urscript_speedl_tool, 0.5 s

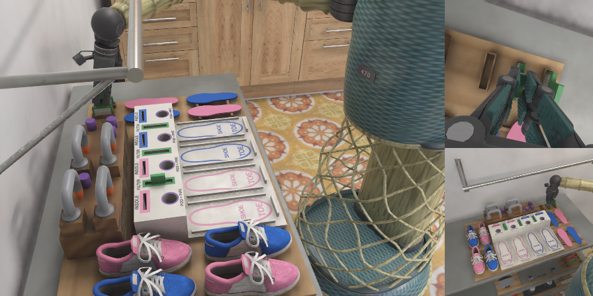R -369 640 1045, -25 97 -5, -16 1 99, 9. Base. Camera 721, 0 63 78, 100 0 0

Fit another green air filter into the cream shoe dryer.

speedl(in_tool([0.003, -0.020, -0.061, 0.03, 0.04, 0.01]), a=5)
rq_move(255)
set_base([0.000, 0.000, 0.000])
